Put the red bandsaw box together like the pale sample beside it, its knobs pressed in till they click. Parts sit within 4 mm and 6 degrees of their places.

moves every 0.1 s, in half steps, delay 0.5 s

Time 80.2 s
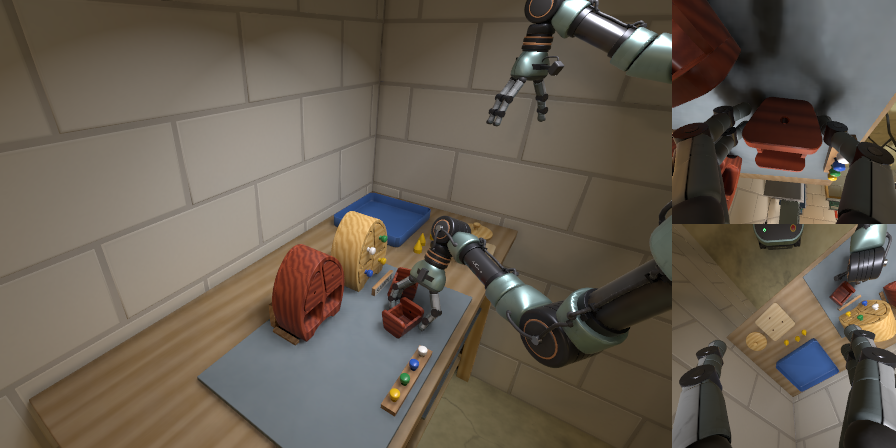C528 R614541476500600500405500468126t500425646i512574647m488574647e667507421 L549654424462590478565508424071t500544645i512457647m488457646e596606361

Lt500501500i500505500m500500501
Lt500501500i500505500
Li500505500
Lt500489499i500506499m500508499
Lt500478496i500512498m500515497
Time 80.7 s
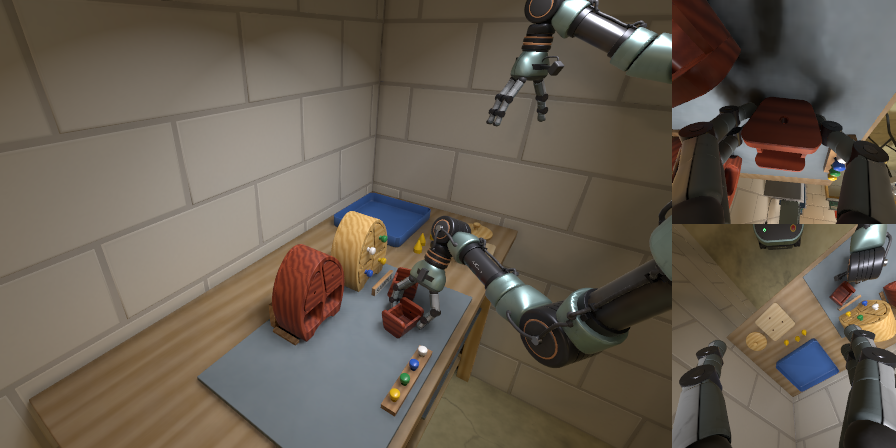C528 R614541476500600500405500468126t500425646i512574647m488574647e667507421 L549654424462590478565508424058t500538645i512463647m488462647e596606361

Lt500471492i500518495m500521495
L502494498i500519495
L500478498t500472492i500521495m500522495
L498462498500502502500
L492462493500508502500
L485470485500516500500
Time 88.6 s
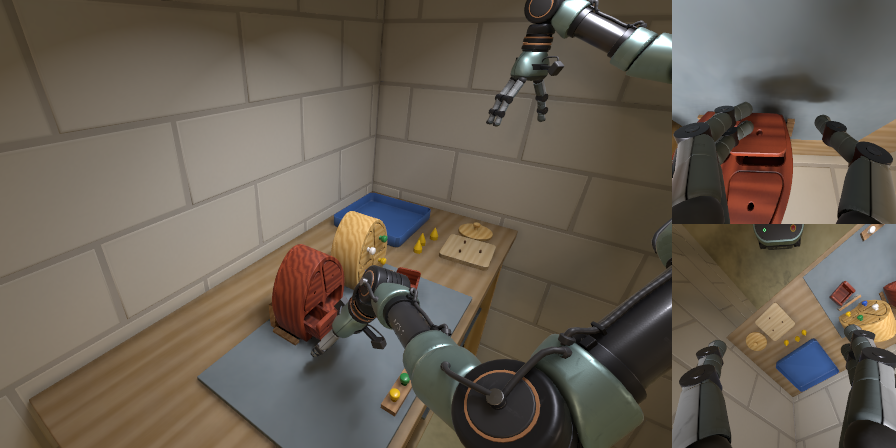C528 R614541476500600500405500468126t500425646i512574647m488574647e667507421 L496646396457585532441500420069t500544645i512458647m488457647e545580304

hold
hold
hold
L517496487
L534496479t500504500i500496500m500496500
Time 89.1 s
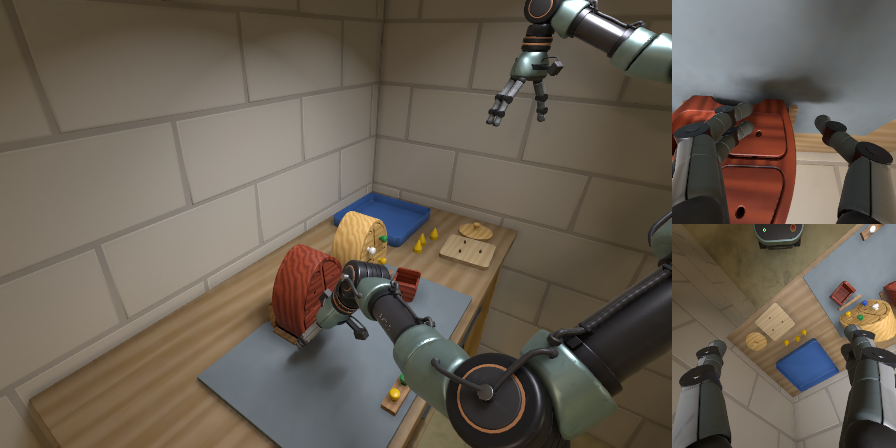C528 R614541476500600500405500468126t500425646i512574647m488574647e667507421 L490646401458585532441501420069t500544645i512458647m488458647e546584310

L545496485500506502500t500507500i500493500m500493500
L548494498502516502500t500507500i500493500
L553492514502526502500
L554490528504530504500
L553490536504534504500
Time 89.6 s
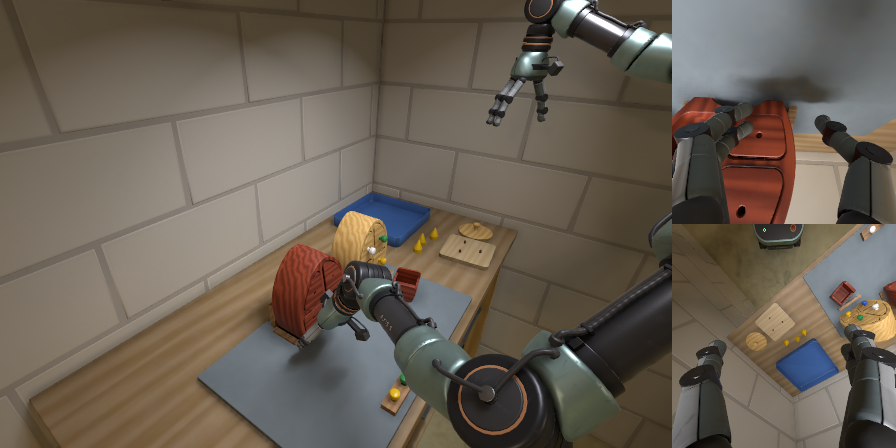C528 R614541476500600500405500468126t500425646i512574647m488574647e667507421 L492646400457585532441500420069t500544645i512458647m488457647e546583309

L551490538504536504500
L549490538502536504500
L549490538502536504500
L549490538500536504500
L549490536500536504500
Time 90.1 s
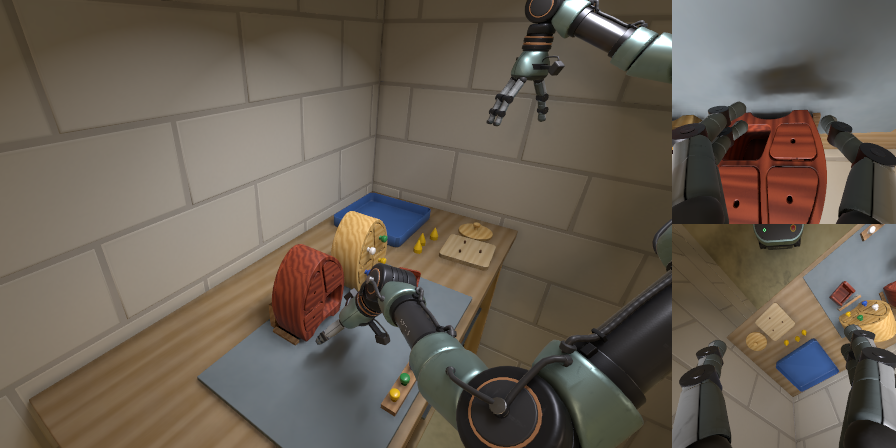C528 R614541476500600500405500468126t500425646i512574647m488574647e667507421 L506645405463583543423499436083t500551645i512451647m488451647e547582303

L547490536498536502500
L546492534498536502500
L547490536498536504500
L549490538498536504500
L551488540498536504500
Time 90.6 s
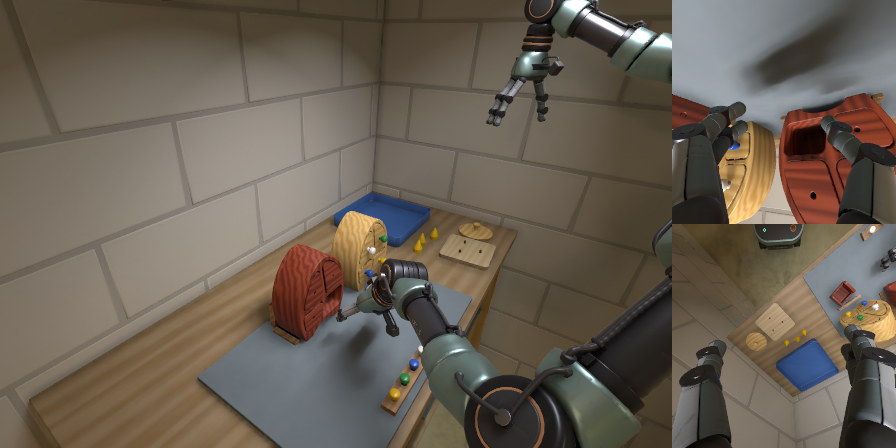C528 R614541476500600500405500468126t500425646i512574647m488574647e667507421 L518643414476581553407497462083t500551645i512451647m488451647e550587305

L553488542500536504500
L553486544502536504500
L553486544502536504500
L551486542502534504500
L545486538500528502500
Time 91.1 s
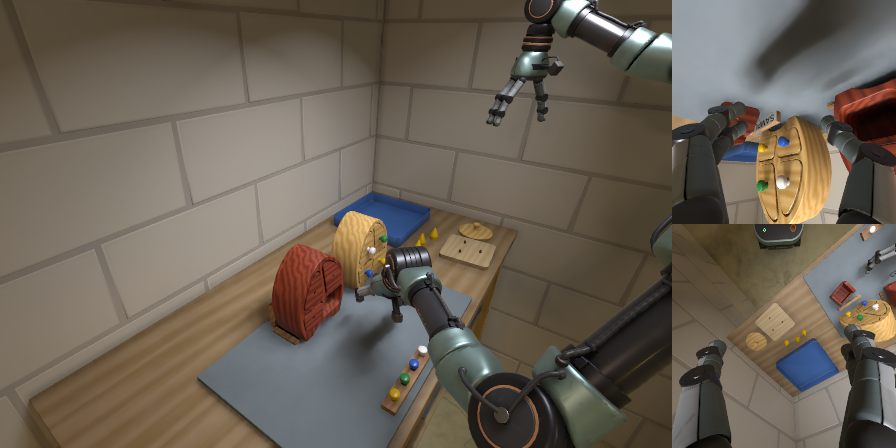C528 R614541476500600500405500468126t500425646i512574647m488574647e667507421 L531641425492582557400494495083t500551645i512450647m488451647e555594313

L532488527500520502500
L523492518502514502500
hold
L506498500500502500500
hold
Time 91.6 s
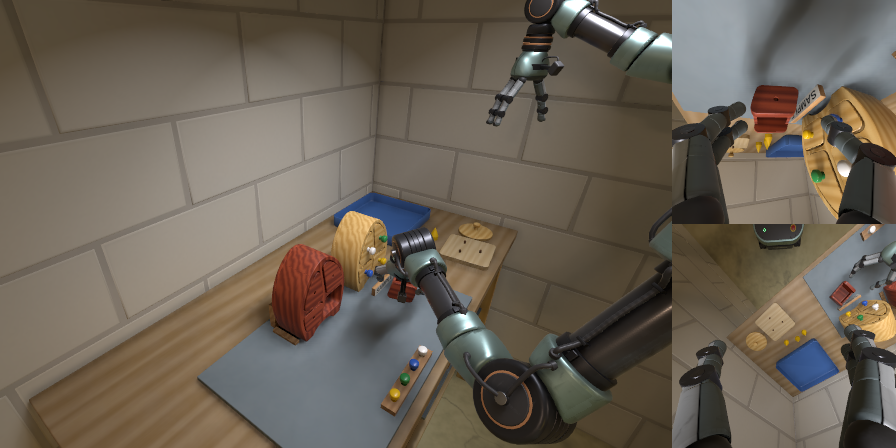C528 R614541476500600500405500468126t500425646i512574647m488574647e667507421 L545638437508581557404490527083t500551645i512450647m488451647e563601326

L502496498
L502500500
L502518506
L503538514
L503548518
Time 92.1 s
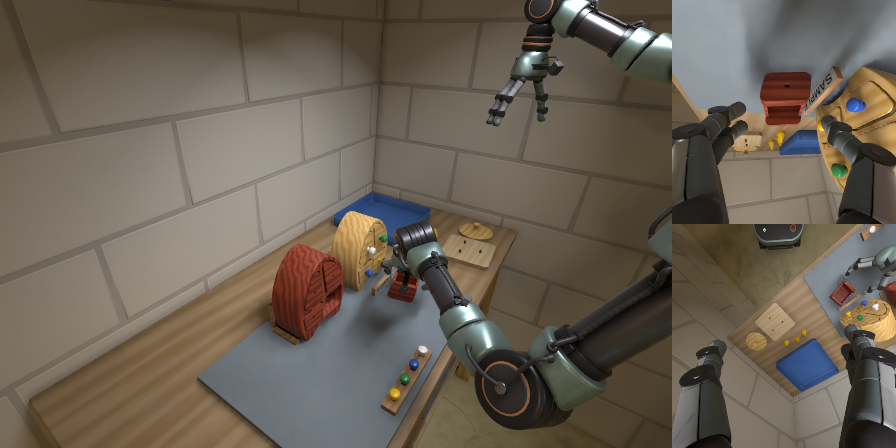C528 R614541476500600500405500468126t500425646i512574647m488574647e667507421 L549637440512581557407489536083t500551645i512450647m488451647e566603332

L503550518t500496500i500504500m500504500
L503542514t500494500i500503500m500503500
L503532510t500497500
L504514506t500495500i500503500m500503500
L504502500t500491500i500507500m500507500
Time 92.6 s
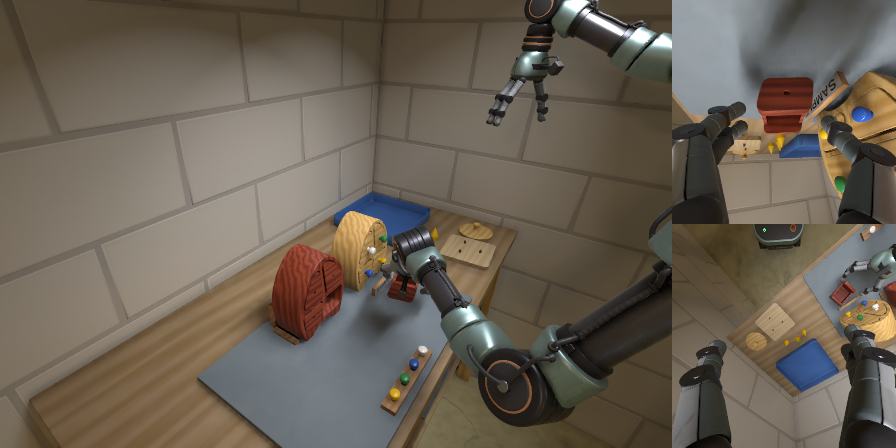C528 R614541476500600500405500468126t500425646i512574647m488574647e667507421 L549643443512581557407489536083t500551645i512450647m488451647e568604334

Lt500501500i500502500m500501500
Lt500495500i500507500m500507500
Lt500487498i500512499m500513499
Lt500474495i500521497m500522497
Lt500474494i500521496m500521496
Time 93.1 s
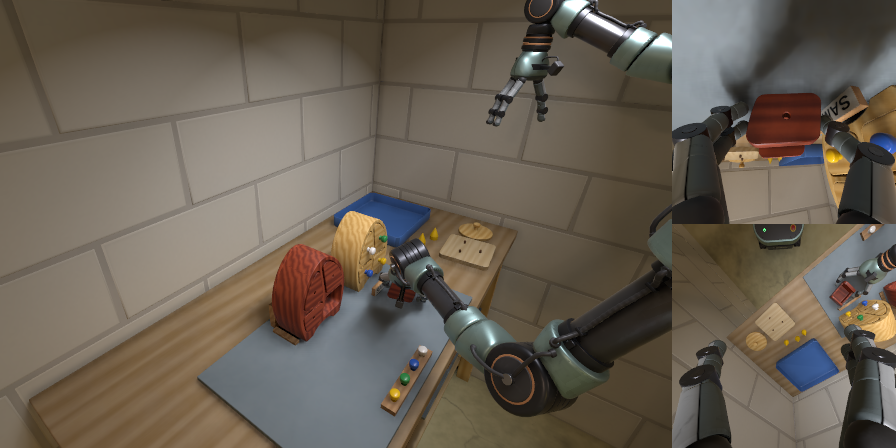C528 R614541476500600500405500468126t500425646i512574647m488574647e667507421 L549652446512581557407489536072t500544645i512455647m488455647e573606339

L502494498t500472494i500522496m500523496
L502478498i500522496
L502464496500498500500
L503464488500492500500
L504474476500486500500
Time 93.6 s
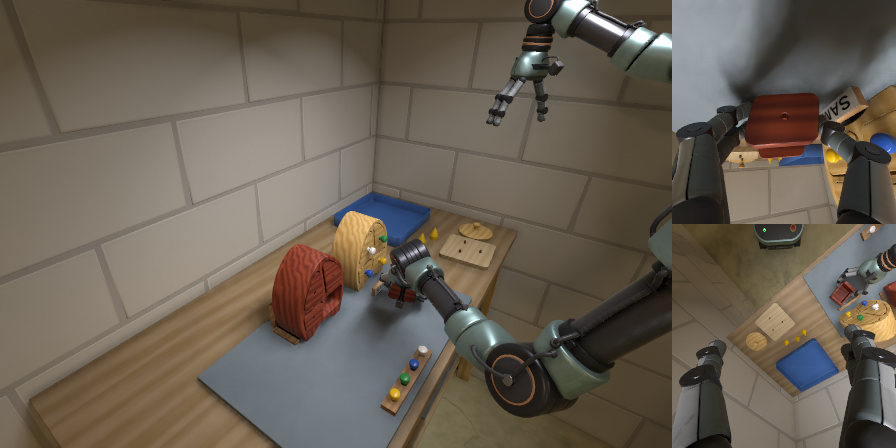C528 R614541476500600500405500468126t500425646i512574647m488574647e667507421 L549652446512581557407489536064t500541645i512460646m488459647e573606339

L503484464500478500500
L501490456500472498500
L502496452500468498500
L500498452500466498500
L498498454500464500500
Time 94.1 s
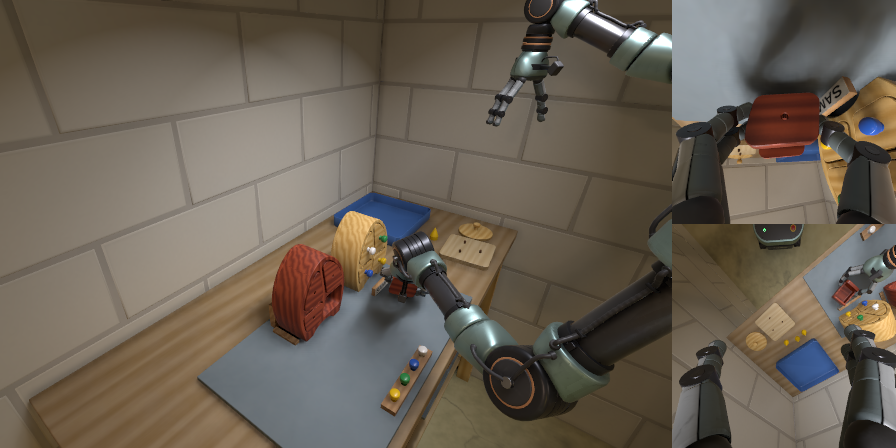C528 R614541476500600500405500468126t500425646i512574647m488574647e667507421 L549646444510581557406489532064t500541645i512461646m488460647e571606337

L493498455500464500500
L489498459500464500500
L483498463500464500500
L481498464500466500500
L479496466500466500500
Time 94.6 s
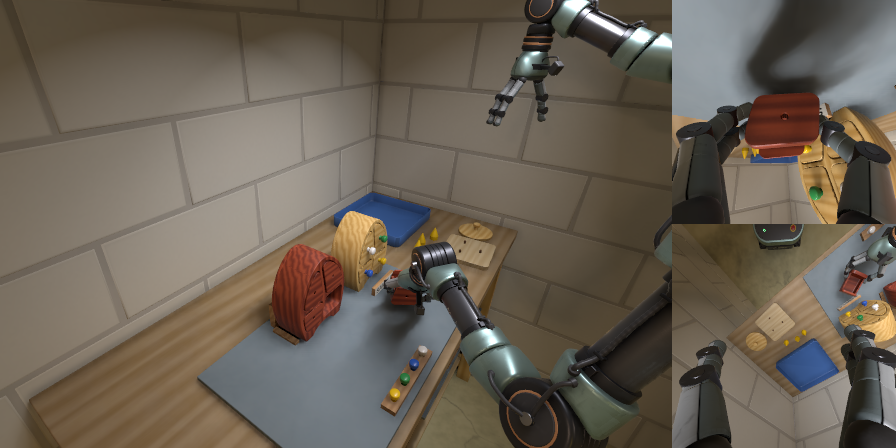C528 R614541476500600500405500468126t500425646i512574647m488574647e667507421 L548645431493582557400490501064t500541645i512461646m488460647e572606321

L476496470500464500500
L474498472500464500500
L470498476500466500500
L464496477498464502500
L459496481498464502500
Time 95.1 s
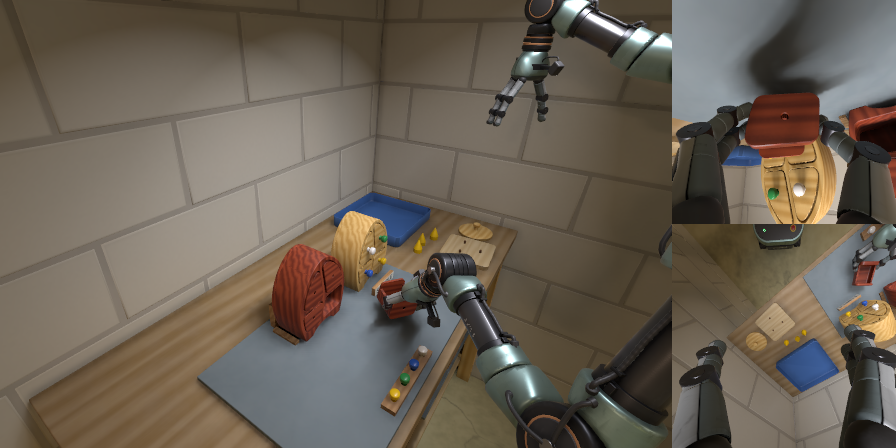C528 R614541476500600500405500468126t500425646i512574647m488574647e667507421 L543645422476582553405491471064t500541645i512461646m488460647e573606314

L459496483500464502500
L459496487500468502500
L459496489500470502500
L460494495500476502500
L466494501500482502500
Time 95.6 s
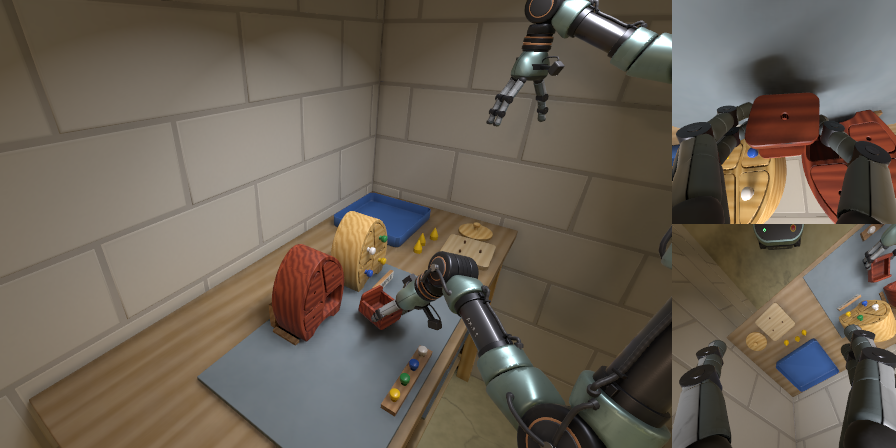C528 R614541476500600500405500468126t500425646i512574647m488574647e667507421 L532645415458582539422490438064t500541645i512461646m488460647e573606314

L469496510500490502500
L477498514
L487496509
hold
L502496498
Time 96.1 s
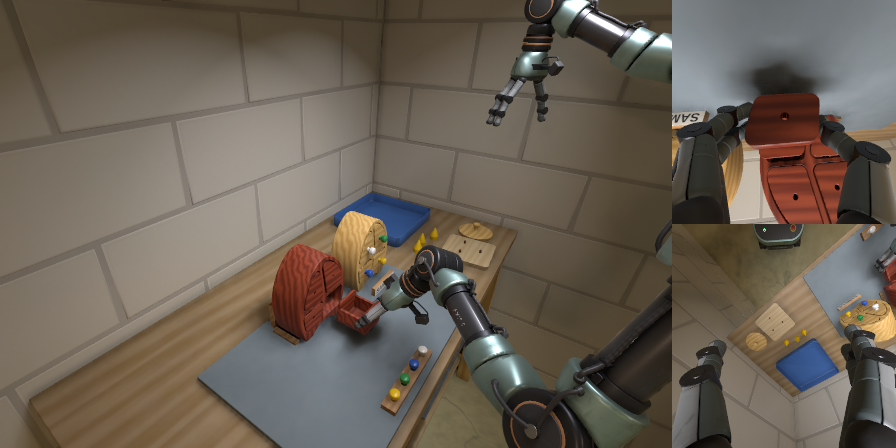C528 R614541476500600500405500468126t500425646i512574647m488574647e667507421 L521644413449581528439490421064t500541645i512461646m488460647e570605318

hold
hold
L500498504500502502500
L497498508
L496498506500502502500
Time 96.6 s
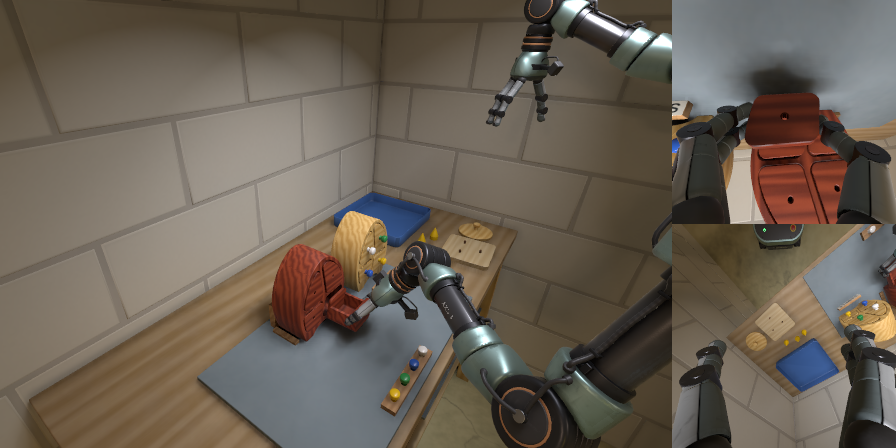C528 R614541476500600500405500468126t500425646i512574647m488574647e667507421 L517644415448581527441489420064t500541645i512461646m488460647e569605323

L494498506
L494498506
L494496506
L496496504
hold
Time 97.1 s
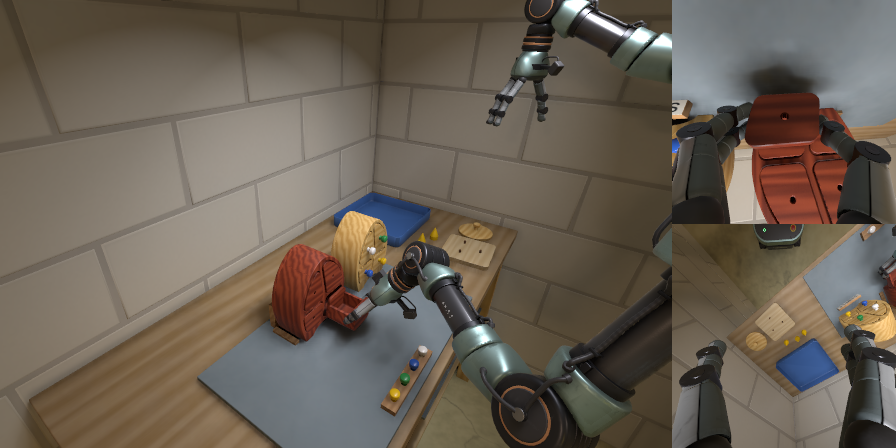C528 R614541476500600500405500468126t500425646i512574647m488574647e667507421 L516645416448581527441488420064t500541645i512461646m488460647e569605324

hold
hold
L492496505
L481498515
L475498518
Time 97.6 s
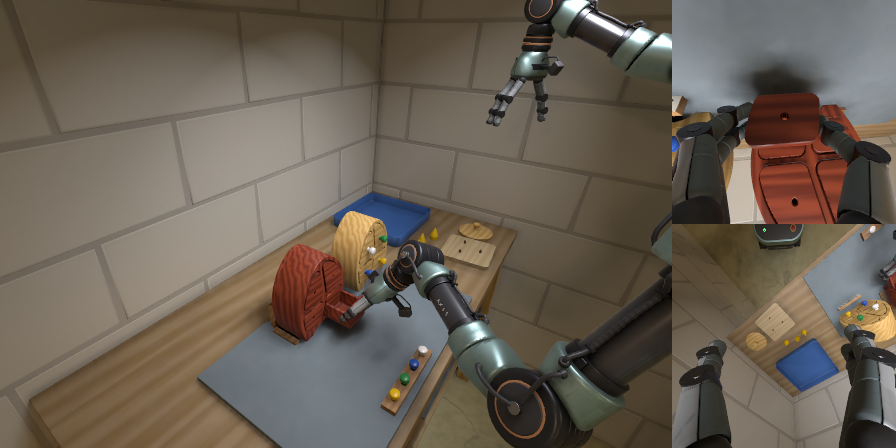C528 R614541476500600500405500468126t500425646i512574647m488574647e667507421 L514645418448581527440488421064t500541645i512461646m488460647e568605326

L477498518
L481496517
L485496511500500500500t500479496i500517498m500517498
L494496504t500493500i500506500m500506500
L500496500t500501500i500499500m500499500
Lt500502500i500498500m500498500
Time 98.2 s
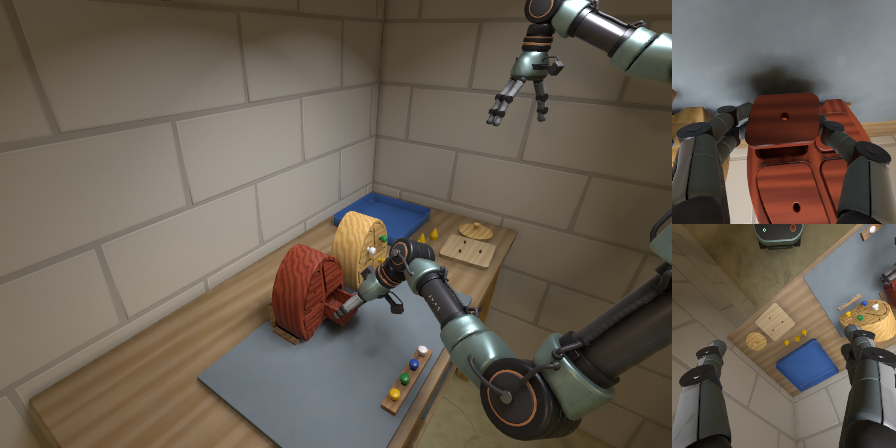C528 R614541476500600500405500468126t500425646i512574647m488574647e667507421 L509645421448581527440488421064t500541645i512461646m488460647e567604329

Lt500503500i500497500m500497500
Lt500504500i500496500m500496500
Lt500505500i500494500m500495500
hold
Lt500502500i500497500
hold
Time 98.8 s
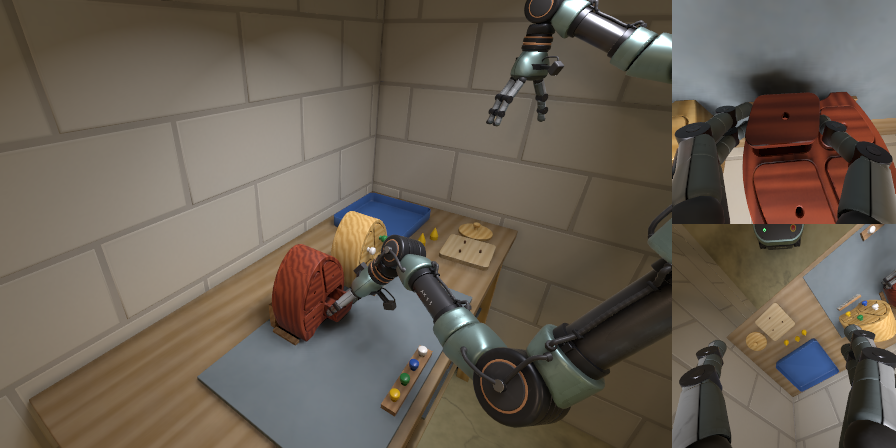C528 R614541476500600500405500468126t500425646i512574647m488574647e667507421 L506645423448581527440488421070t500544645i512458647m488457647e566603333

L504498496
L519498485
L534496475
L536498471
L529498468502500498500
L507502464506498494500
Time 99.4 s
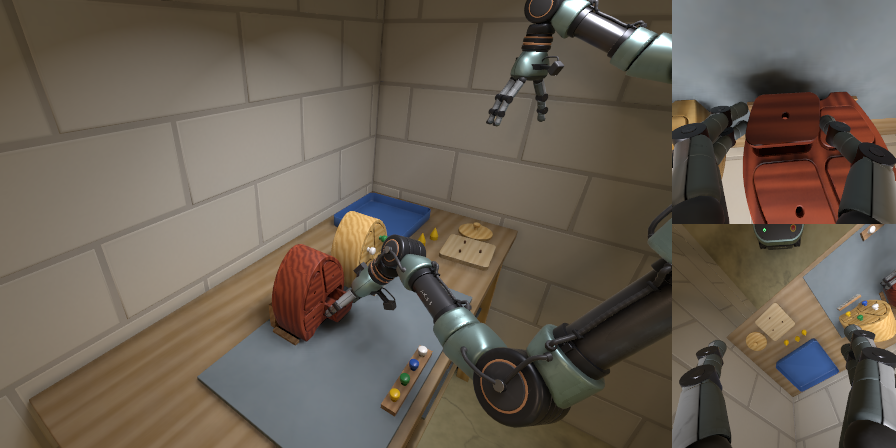C528 R614541476500600500405500468126t500425646i512574647m488574647e667507421 L506645423448581527440488421078t500548645i512453647m488453647e566603333

L489506461511498491500
L483506467511498491500
L480502476509498491500
L474500498506500494500
L469498516
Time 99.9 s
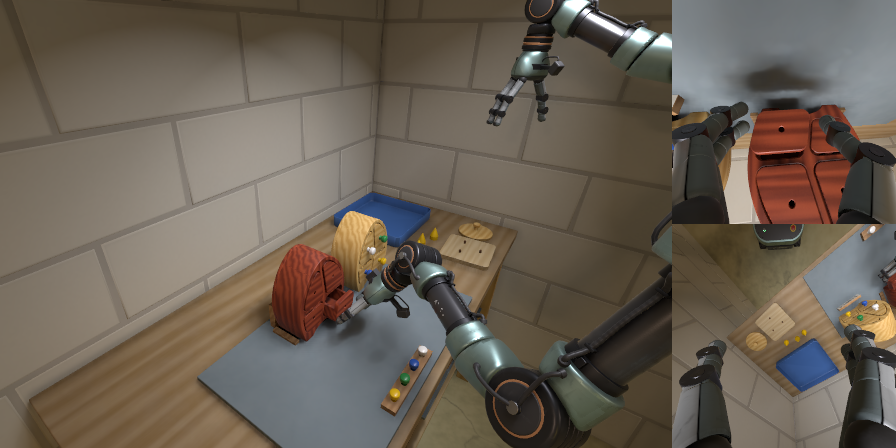C528 R614541476500600500405500468126t500425646i512574647m488574647e667507421 L513645416449581528440490420078t500548645i512453647m488453647e567604325

L470496524
L474496520
L481498515
L487498509
L494496504
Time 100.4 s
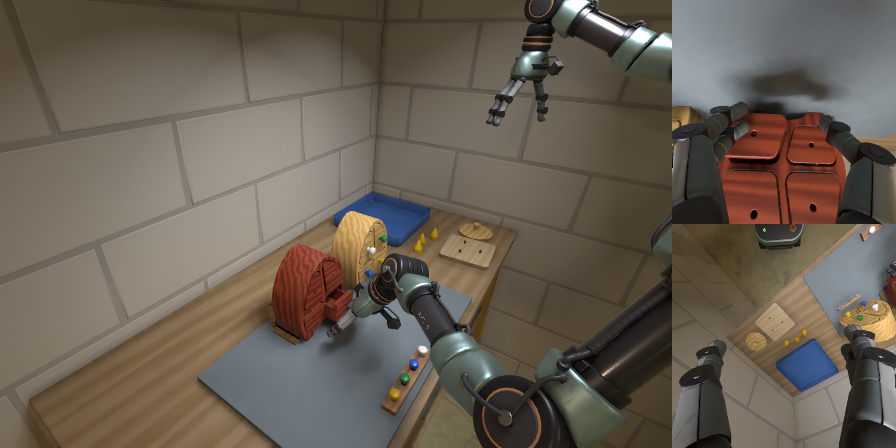C528 R614541476500600500405500468126t500425646i512574647m488574647e667507421 L506647412454582534441500419078t500548645i512453647m488453647e558597317

hold
hold
Lm500501500
L504496498
L521496486
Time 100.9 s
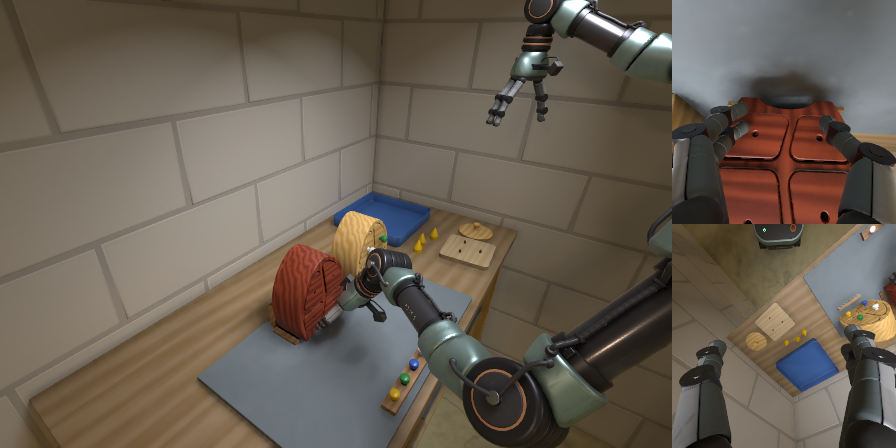C528 R614541476500600500405500468126t500425646i512574647m488574647e667507421 L501647416454582534441500419079t500548645i512453647m488452647e557597322

L542496471500496498500t500496500i500504500m500504500
L563492461497490492500t500488500i500512500m500512500
L575486460495482486500i500512500m500512500
L579484462494476479500t500490500i500512500m500512500
L579484464492474475500t500489500i500512500m500512500
L577488466492474473500t500488500i500512500m500512500
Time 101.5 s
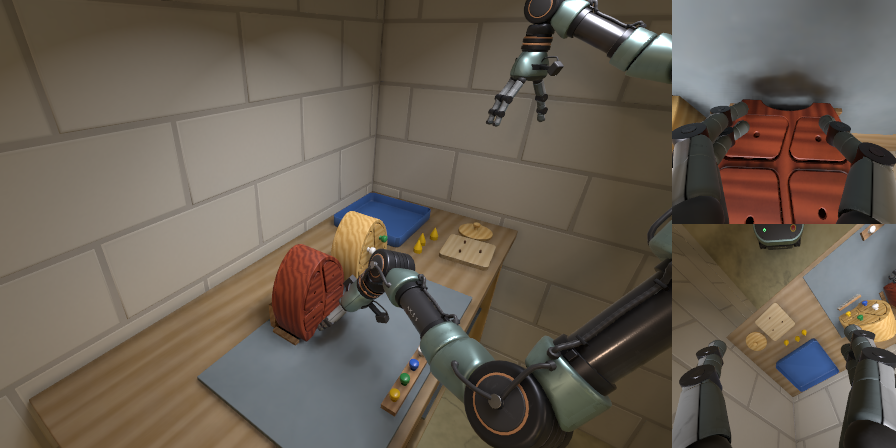C528 R614541476500600500405500468126t500425646i512574647m488574647e667507421 L505647414454582533442500419078t500548645i512453647m488453647e557597318

L577492468492474471500t500492500i500507500m500507500
L579494468492474473500t500493499i500506499m500506499
L583494468490474475500t500497500i500503500m500503500
L581494470488474479500t500493498i500506499m500506499
L572496476489478483500t500485495i500511497m500511497
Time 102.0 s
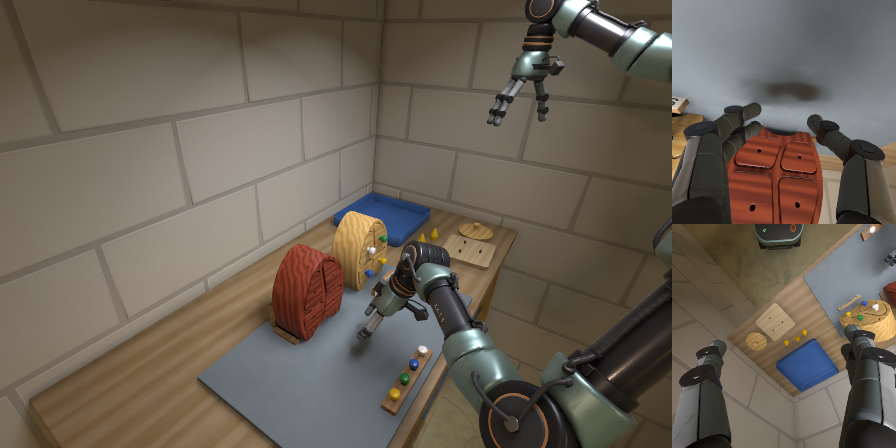C528 R614541476500600500405500468126t500425646i512574647m488574647e667507421 L523644404463590521458504409047t500533646i512469647m488469647e559597314

L558498482491484487500t500497500i500502500m500502500
L539498487495488492500t500504502i500498501m500498501
L523498494t500508503
L506498496498498498500
L502498498
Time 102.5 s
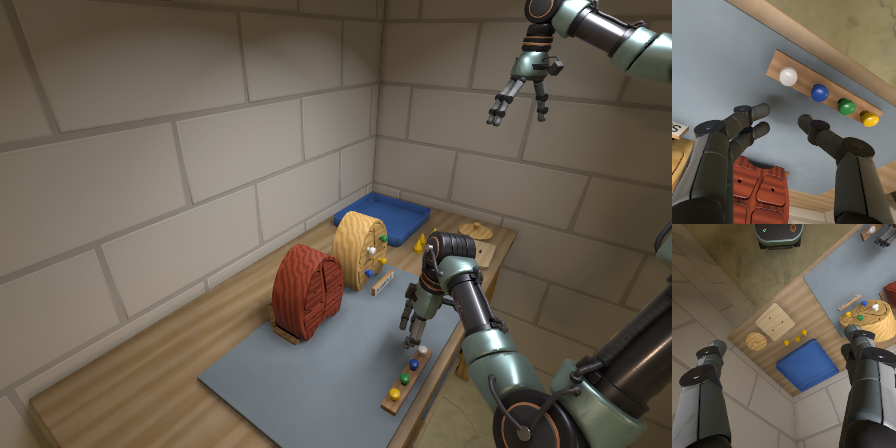C528 R614541476500600500405500468126t500425646i512574647m488574647e667507421 L545643395481598506482503402028t500523645i512478646m488478646e565601314

hold
L502502498
L502516498
L500532498t500497500i500502500m500503500
L500536498t500496499i500503499m500503499
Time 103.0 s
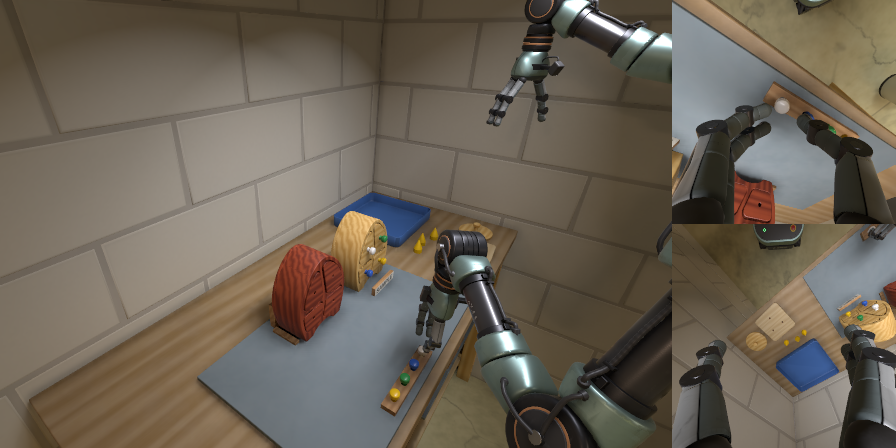C528 R614541476500600500405500468126t500425646i512574647m488574647e667507421 L551643393486599501490500401028t500523645i512478646m488478647e570605316

L502528498t500497500i500502500m500503500
L502516498t500495499i500504499m500504499
Lt500501500i500499500m500499500
Lt500501500i500500501m500500501
Lt500497501i500503501m500503501
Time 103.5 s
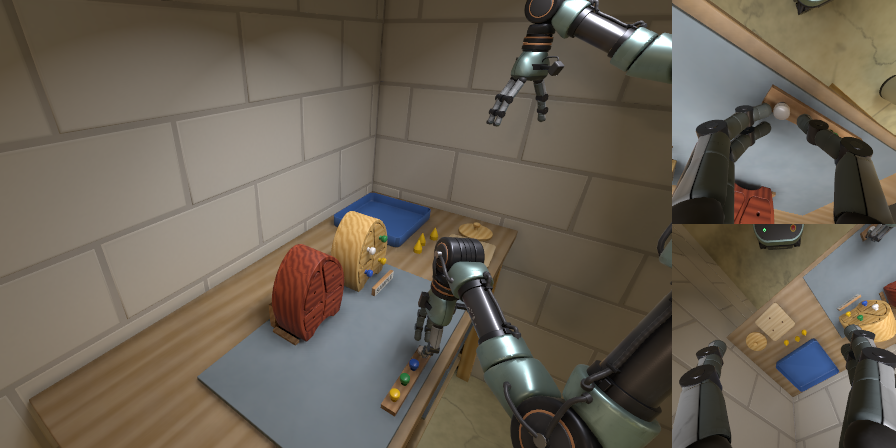C528 R614541476500600500405500468126t500425646i512574647m488574647e667507421 L551648393486599501490500401027t500522645i512479647m488479647e572605315

Lt500496500
Li500505500m500506500
Lt500495500i500506500m500506500
Li500506500m500506500
Lt500499500i500502499m500502499
Lt500491496i500508496m500508496
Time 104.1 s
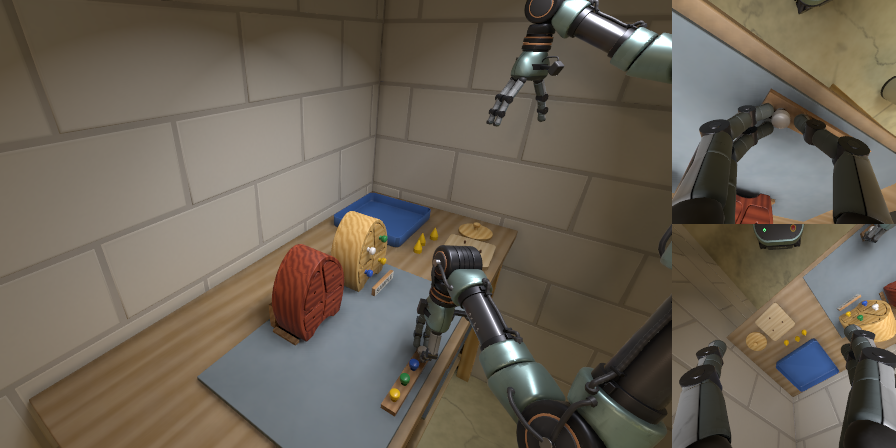C528 R614541476500600500405500468126t500425646i512574647m488574647e667507421 L551651393486599501490500401018t500518645i512483647m488483647e574606315

Lt500482491i500515493m500515493
L502494498t500476487i500519491m500519491
L502478500m500517492
L498464500504500502500t500477488i500520491m500518492
L490462499508500507500
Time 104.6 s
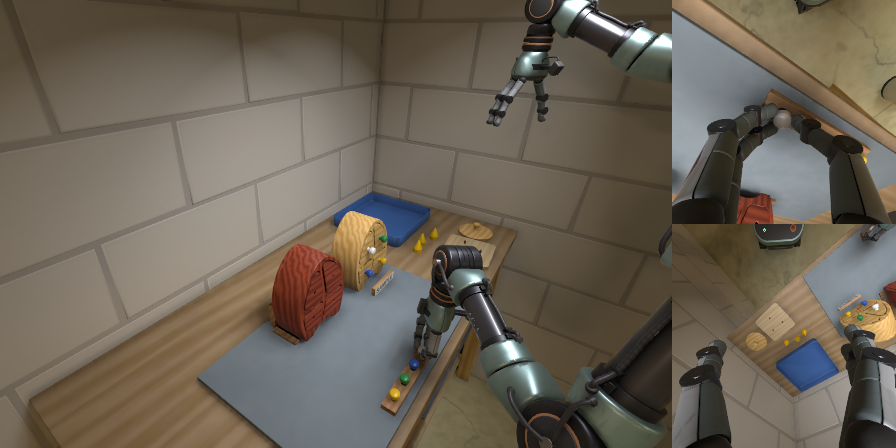C528 R614541476500600500405500468126t500425646i512574647m488574647e667507421 L551651393486599501490500401012t500516646i512486647m488487647e574606315

L484472499513498513500t500478489
L474478502519496520500
L466482503524496524500
L464484503526496524500
L464486503528496526500
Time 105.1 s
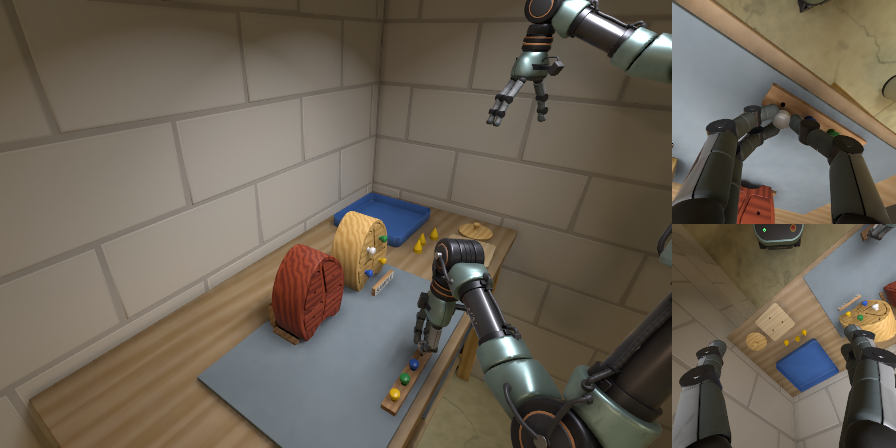C528 R614541476500600500405500468126t500425646i512574647m488574647e667507421 L550646393485599503490502401009t500513644i512487646m488488646e571605315

L464486503528494526500
L466486503526494526500
L468486503526496528500
L470486504526496528500
L470486504526494530500
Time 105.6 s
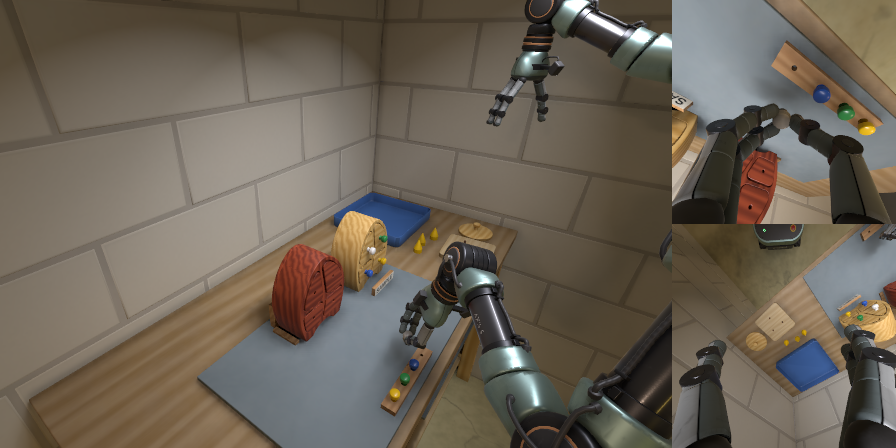C528 R614541476500600500405500468126t500425646i512574647m488574647e667507421 L540641395463590524491522403009t500513644i512487646m488488646e564597302

L470488504526494530500
L470488504526494528500
L467488505526494528500
L467488505524494528500
L465486505526494530500
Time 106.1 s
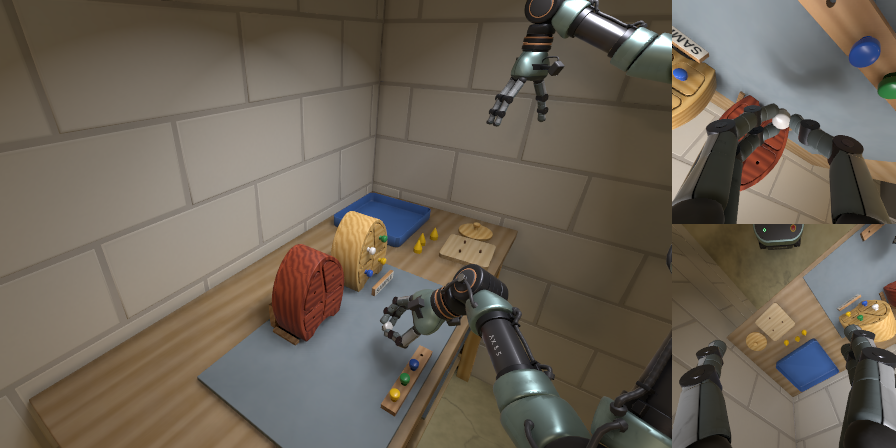C528 R614541476500600500405500468126t500425646i512574647m488574647e667507421 L531638397443572540488541410009t500513644i512487646m488488646e565594294

L463484505526494530500
L463486505526494528500
L461486505526494528500
L459486507526496528500
L459484507526496528500
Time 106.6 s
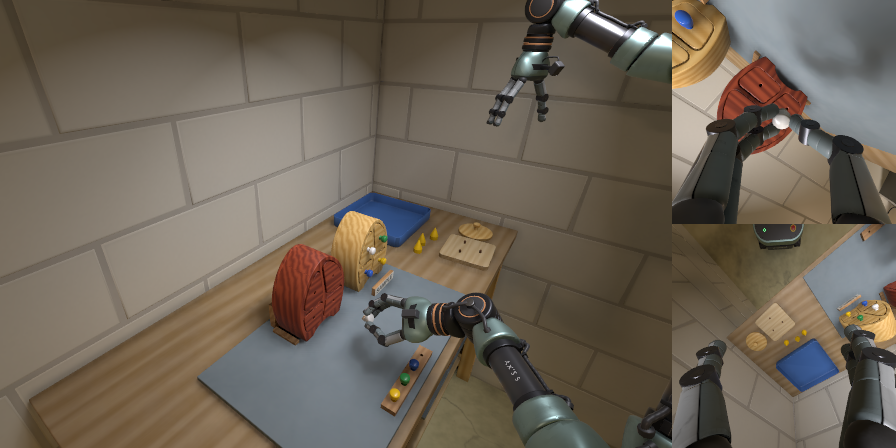C528 R614541476500600500405500468126t500425646i512574647m488574647e667507421 L521634399426544550480557420009t500513644i512487646m488488646e573597291

L461486505524496526500
L465488509518498521500
L469488512513498515500
L471492514507498509500
L475494516
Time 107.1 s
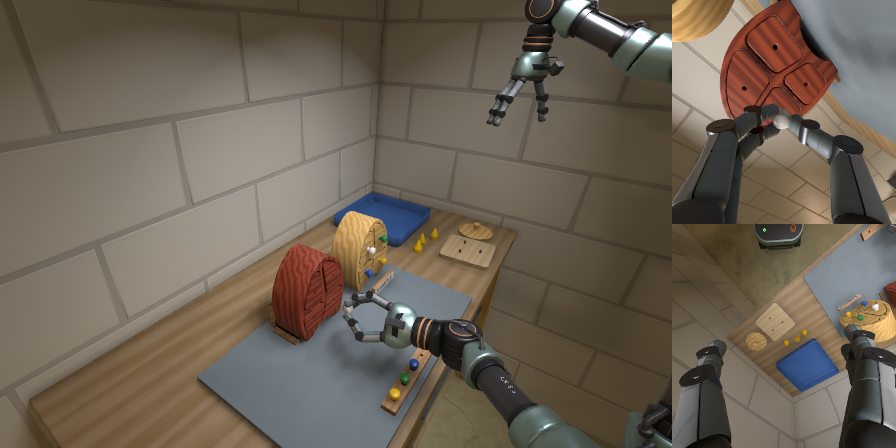C528 R614541476500600500405500468126t500425646i512574647m488574647e667507421 L509631401416511553467568434009t500513644i512487646m488488646e578602295

L485496511
hold
L502496498
hold
hold
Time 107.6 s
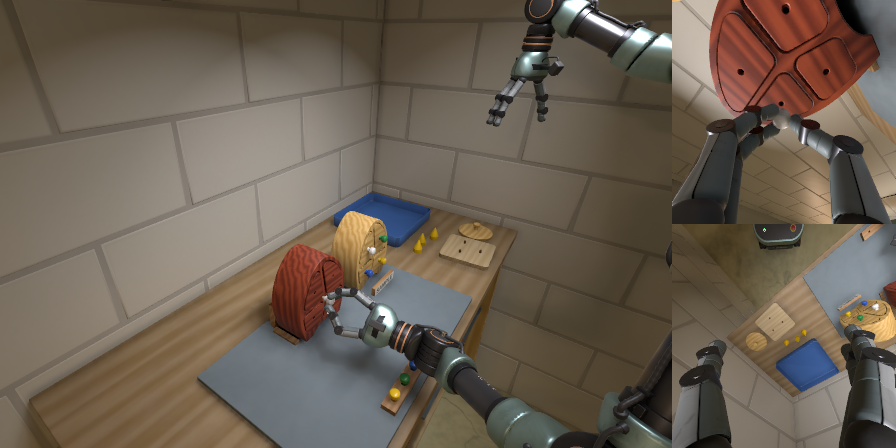C528 R614541476500600500405500468126t500425646i512574647m488574647e667507421 L499628405415491551458570443009t500513644i512487646m488488646e577605305

L500496502502500500500
L496496506502500502500
L494496506
L494496504
L494496504
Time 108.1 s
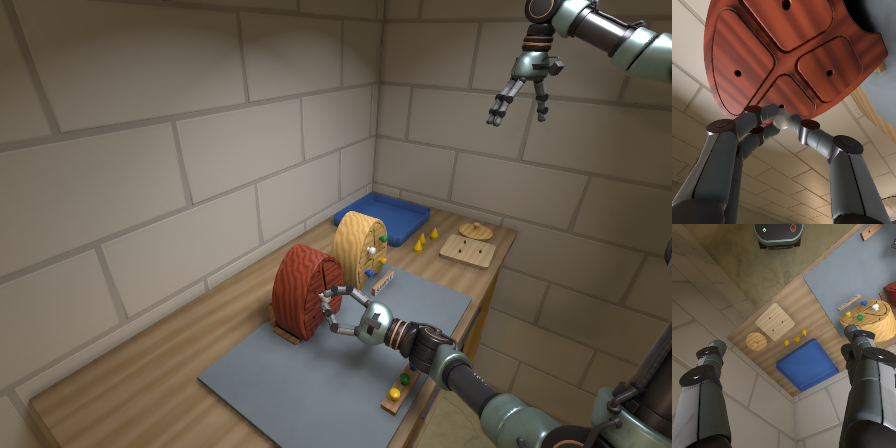C528 R614541476500600500405500468126t500425646i512574647m488574647e667507421 L498628405415492551459571442009t500513644i512487646m488488646e576605306

L496496504
L496496504
L496498504
L494500506
L496500506
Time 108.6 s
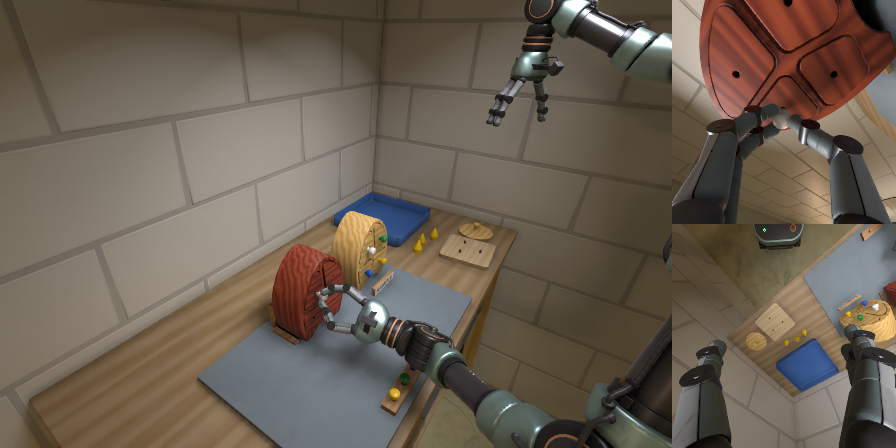C528 R614541476500600500405500468126t500425646i512574647m488574647e667507421 L496628407415491551458571443009t500513644i512487646m488488646e575605308

L494500506
L489500507
L489500509
L491502507
hold
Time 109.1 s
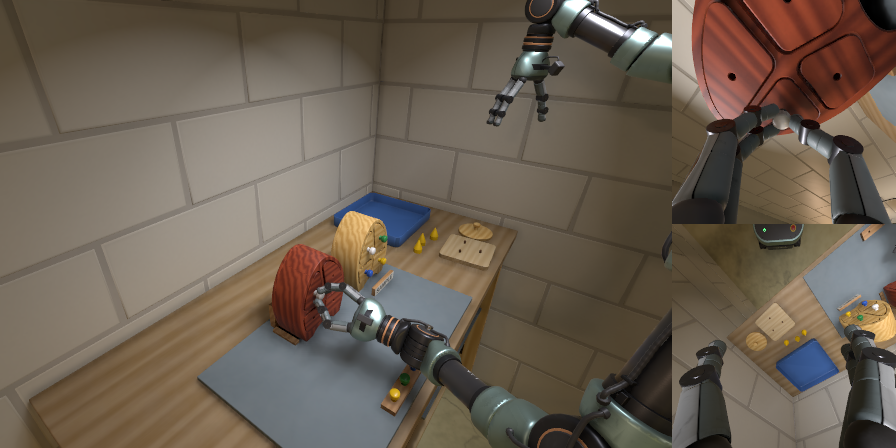C528 R614541476500600500405500468126t500425646i512574647m488574647e667507421 L495628408415490551458570443009t500513644i512487646m488488646e575606310

L498500502
hold
hold
hold
hold
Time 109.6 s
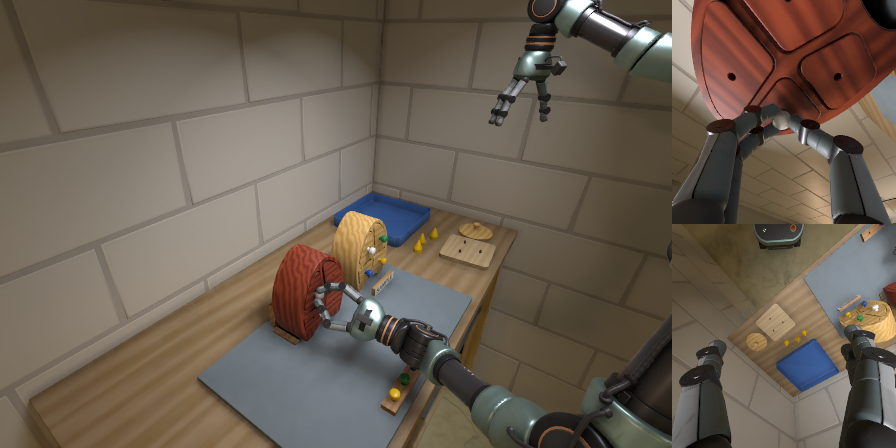C528 R615541475500600500405500468126t500425646i512574647m488574647e667508421 L494628408415490551458571443009t500513644i512487646m488488646e574606311

hold
hold
hold
hold
hold
hold
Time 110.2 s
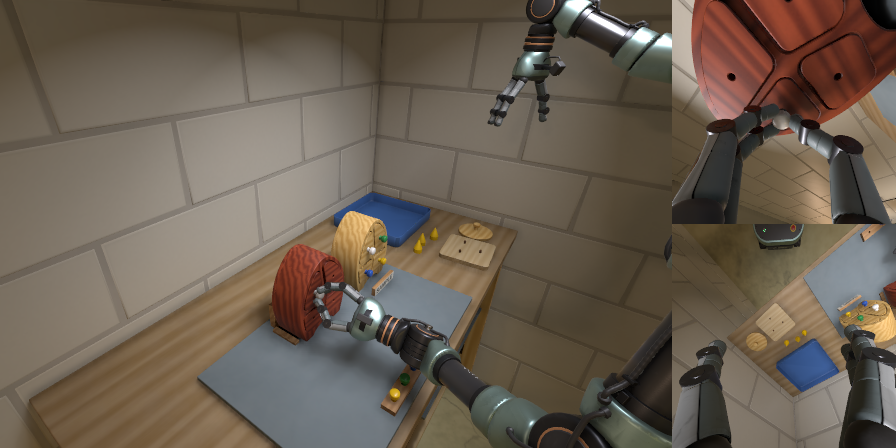C528 R615541475500600500405500468126t500425646i512574647m488574647e667508421 L494628408415490551458571443009t500513644i512487646m488488646e574606310

hold
hold
hold
hold
hold
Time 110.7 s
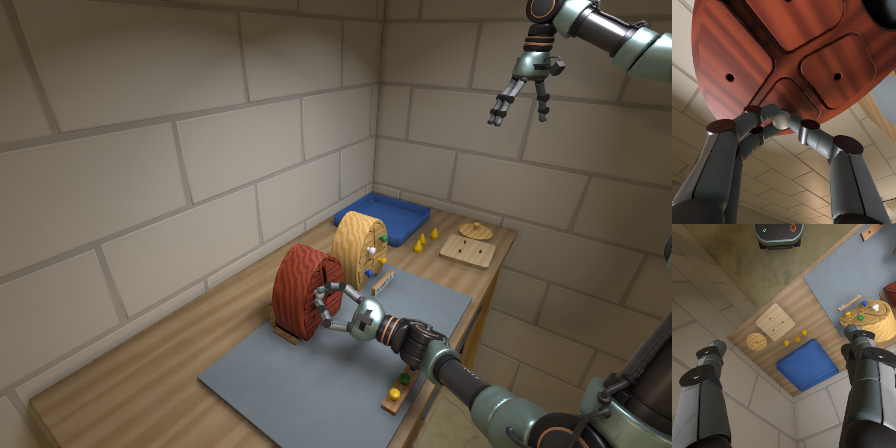C528 R615541475500600500405500468126t500425646i512574647m488574647e667508421 L495628408415490551458571443009t500513644i512487646m488488646e574606310

hold
hold
L498500502
Lt500483492i500516493m500513495
Lt500494498i500506498m500505499
Lt500501500i500499500m500499500
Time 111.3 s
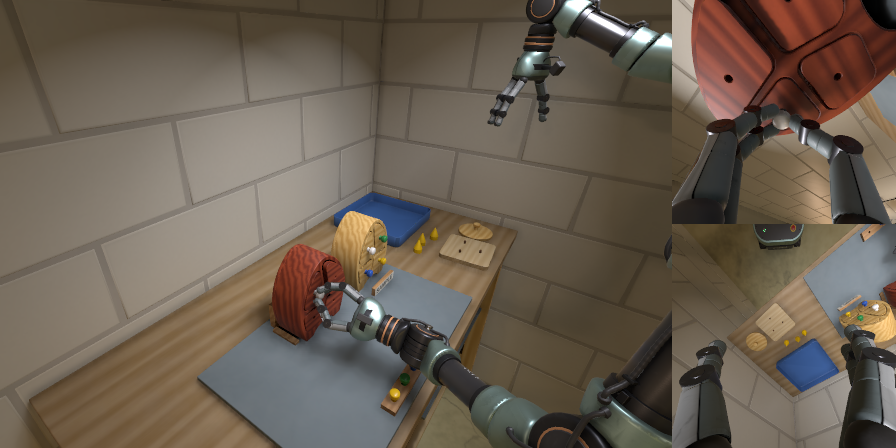C528 R615541475500600500405500468126t500425646i512574647m488574647e667508421 L495628408415490551458571443009t500513644i512487646m488488646e574606310

Lt500502500i500498500m500498500
Lt500503500i500497500m500497500
L500498500t500504500i500496500m500496500
L502498498t500506501i500495500m500494500
Lm500493500
hold
Li500499500m500498500
L506496496
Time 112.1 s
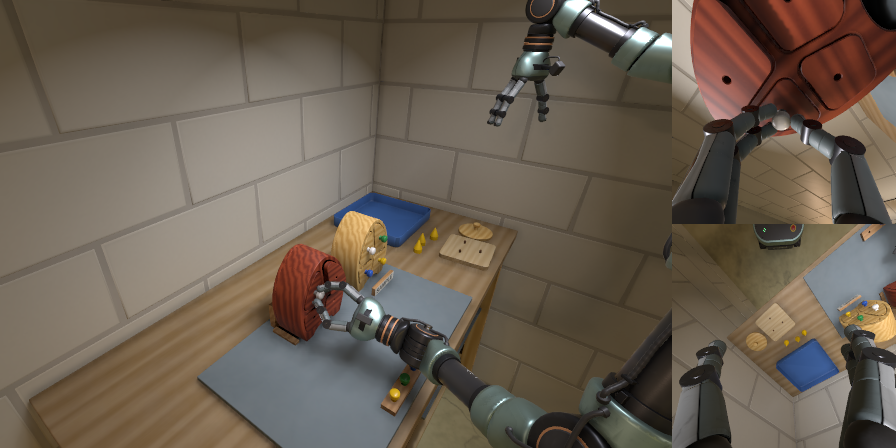C528 R614541476500600500405500468126t500425646i512574647m488574647e667508421 L494628409415490551458571443014t500516644i512484646m488485647e574606310

L521498486m500501500
L536498475500498498500t500502500i500499500m500499500
L547500468497498492500
L549500464491498485500m500499500
L545504463488496479500i500499500
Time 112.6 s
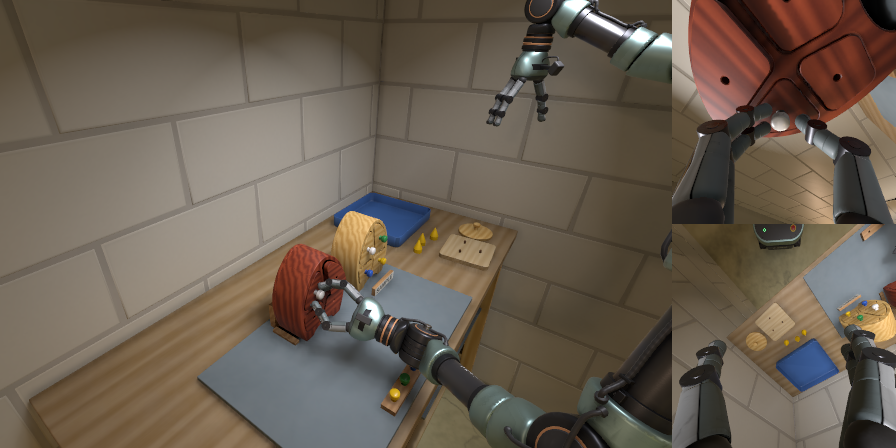C528 R614541476500600500405500468126t500425646i512574647m488574647e667507421 L494628409415491551458571443026t500521645i512479646m488478647e574606310

L541506467484494475500
L538508471482494471500
L534508475482496469500
L532508476484496469500
L532510476484494469500
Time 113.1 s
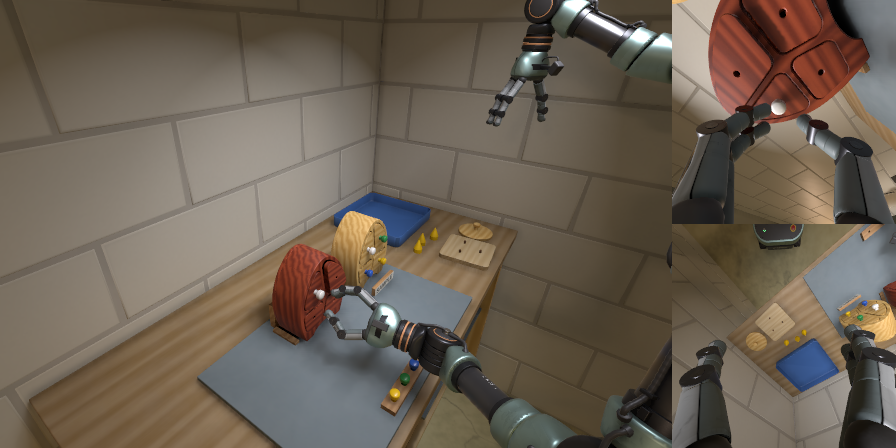C528 R614541476500600500405500468126t500425646i512574647m488574647e667507421 L503629402414498550463571440028t500523645i512478647m488477647e578604301

L532510476484494469500
L530508478484496469500
L527508482484496469500
L527508484484494469500
L527508482485494467500
